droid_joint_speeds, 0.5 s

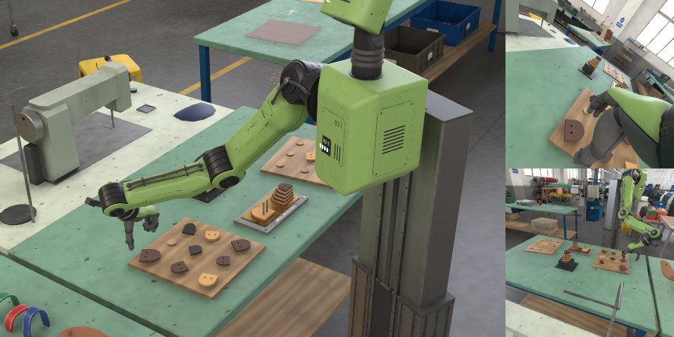R joints 19 32 61 -112 132, 366 -512 112, -4 -5 -100, -87 -49 6, 73, tips 15 3 124, 24 90 125, 7 91 125, -10 40 66. Torso joints 923. Base. Camera 985 1092 1283, -45 -74 -49, -85 52 -1

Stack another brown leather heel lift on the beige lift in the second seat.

[-0.05, -0.02, -0.47, 0.64, -0.18, 0.24, 0.000, 0.000, 0.000, 0.000, 0.000, 0.000, 0.000, 0.000, 0.000, 0.000, 0.000, 0.000, 0.000, 0.000, 0.000, 0.000]
